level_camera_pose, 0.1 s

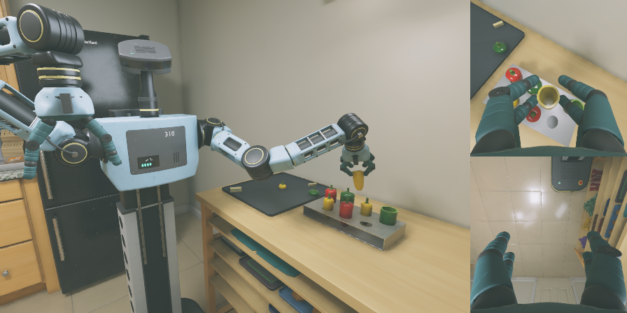R -296 111 434, 0 100 0, 80 0 60, 112, tips 19 -66 131, 19 66 131, -19 66 131, -19 -66 131. L 443 255 851, 41 75 52, 88 -16 -45, 27, tips 18 22 131, 19 -22 131, -19 -23 131, -19 23 132. Base. Camera 1330, 0 23 97, 100 1 0
R426528359500600500580500560112t500500500i500500500m500500500r500500500 L611564463541575552588484455027t500500500i500500500m500500500r500500500 B500500500

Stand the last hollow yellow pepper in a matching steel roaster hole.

L615570450543571556582495444027m500514496r500486495
